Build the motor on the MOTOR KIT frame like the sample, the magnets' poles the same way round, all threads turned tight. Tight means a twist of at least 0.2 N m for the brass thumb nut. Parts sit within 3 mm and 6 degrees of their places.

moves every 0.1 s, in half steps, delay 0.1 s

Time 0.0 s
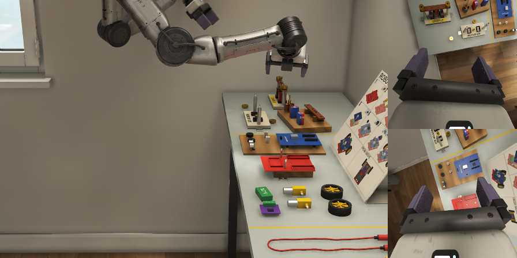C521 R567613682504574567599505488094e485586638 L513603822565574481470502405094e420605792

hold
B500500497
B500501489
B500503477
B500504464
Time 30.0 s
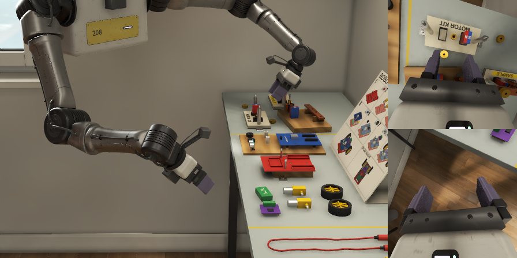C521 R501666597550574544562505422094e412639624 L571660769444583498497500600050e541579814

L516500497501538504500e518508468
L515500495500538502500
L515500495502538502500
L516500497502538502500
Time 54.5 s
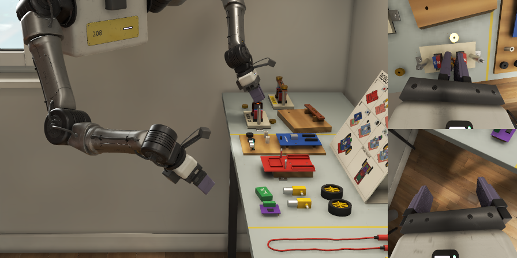C521 R501667598550574545562505422094e412639624 L558664769548587489478500402011e528566830

L502488498
L500486500
L500488502
L500492502
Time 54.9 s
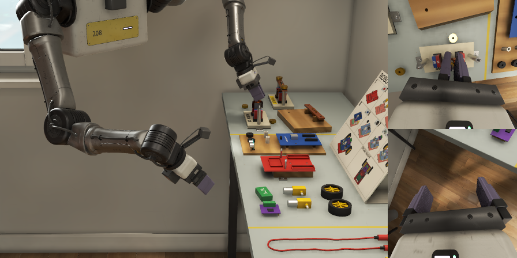C521 R501666597550574544562505422094e412639624 L558662768549587489478500402011e527565831

L500496500
hold
hold
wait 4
L500504502500500502500
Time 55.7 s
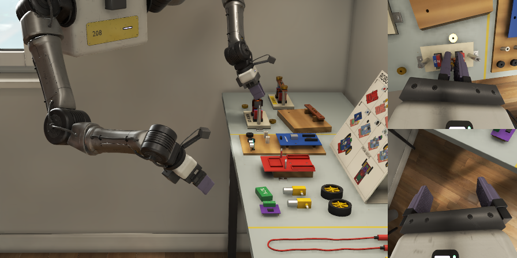C521 R501667597550574545562505422094e412639624 L558661768549587489478500402011e527564831

L501510504501498504500
L500518502
L500524502
L500526500
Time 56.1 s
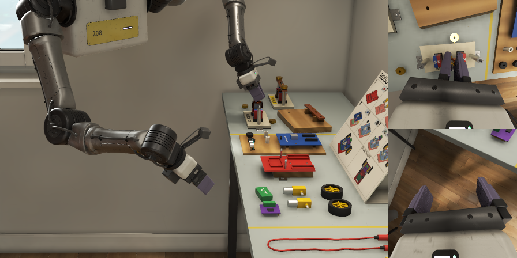C521 R501667597550574545562505422094e412639624 L558664769547588490479500402011e528565831

L500524500
L500520500
L500512500
L500506500
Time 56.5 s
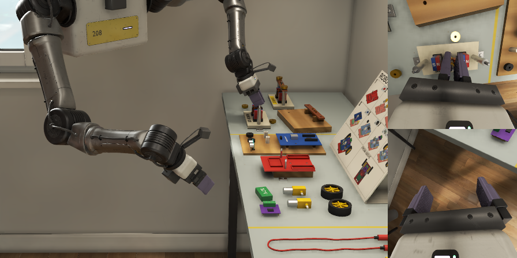C521 R501667597550574544562505422094e412639624 L558669769547588490479500402011e529569829

hold
hold
L500502500500500500510
hold
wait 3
